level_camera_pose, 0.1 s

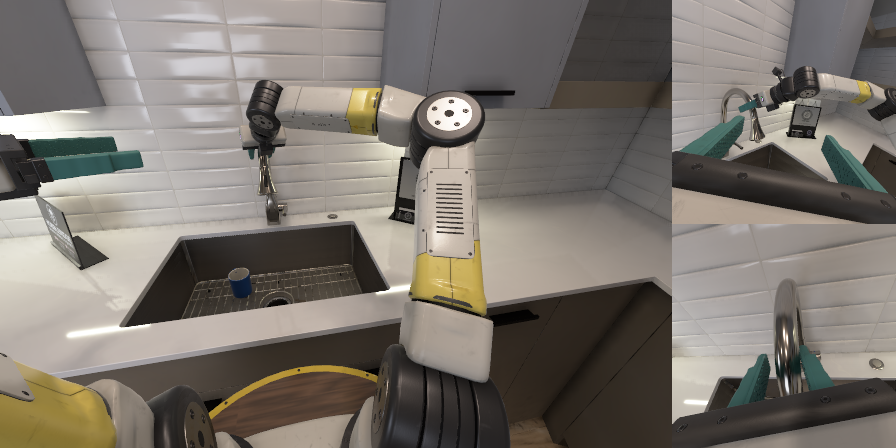R -231 179 776, -34 55 77, 91 0 41, 42. L -347 91 406, 62 7 78, 78 6 -62, 110. Camera 1429, 0 48 88, 100 0 0
R442545444466555577591500541042 L413523351562507578578506438110

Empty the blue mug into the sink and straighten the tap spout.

R440545444466555577592500540042
